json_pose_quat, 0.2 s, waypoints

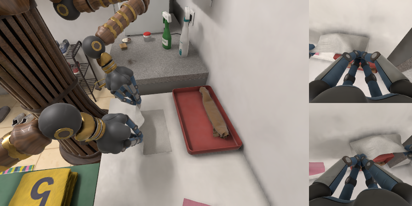R 655 -222 929, 33 43 -84, 25 82 51, 1, tips 0 -9 181, 10 -1 184, -2 12 184, -9 1 183. L 569 -36 928, 49 0 -87, -82 34 -46, 1, tips 0 11 180, 11 2 182, 0 -10 183, -10 -1 184. Base. Camera 834 -444 1419, -26 62 -74, 94 33 -5
{"right": {"position": [0.655, -0.222, 0.929], "rotation": [0.129, 0.167, 0.945, 0.250], "gripper": 0.001, "thumb": [0.000, -0.009, 0.181], "index": [0.010, -0.001, 0.184], "middle": [-0.002, 0.012, 0.184], "ring": [-0.009, 0.001, 0.183]}, "left": {"position": [0.569, -0.036, 0.928], "rotation": [0.205, -0.556, 0.793, -0.144], "gripper": 0.001, "thumb": [0.000, 0.011, 0.180], "index": [0.011, 0.002, 0.182], "middle": [0.000, -0.010, 0.183], "ring": [-0.010, -0.001, 0.184]}, "base": [0.000, 0.000, 0.000]}

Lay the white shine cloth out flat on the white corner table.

{"right": {"position": [0.642, -0.228, 0.914], "rotation": [0.135, 0.167, 0.942, 0.257], "gripper": 0.000, "thumb": [0.000, 0.017, 0.164], "index": [-0.032, 0.000, 0.157], "middle": [0.000, -0.029, 0.157], "ring": [0.031, 0.000, 0.158]}, "left": {"position": [0.556, -0.042, 0.914], "rotation": [0.226, -0.553, 0.790, -0.137], "gripper": 0.000, "thumb": [0.000, -0.013, 0.165], "index": [-0.024, 0.000, 0.157], "middle": [0.000, 0.028, 0.157], "ring": [0.029, 0.000, 0.157]}}
